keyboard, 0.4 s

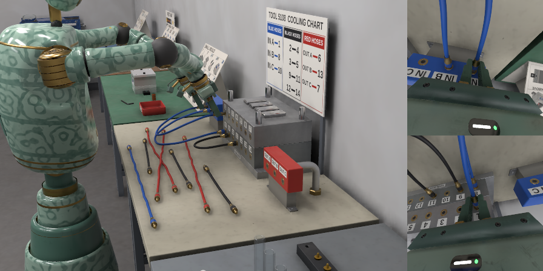R 30 523 1825, 43 90 9, -23 1 97, 14. L -34 566 2094, 42 90 9, -22 0 98, 14. Base. Camera 656, -1 32 95, 100 4 0

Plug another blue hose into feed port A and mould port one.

R> d20 f1 w4 x14 L> d21 w5 x14
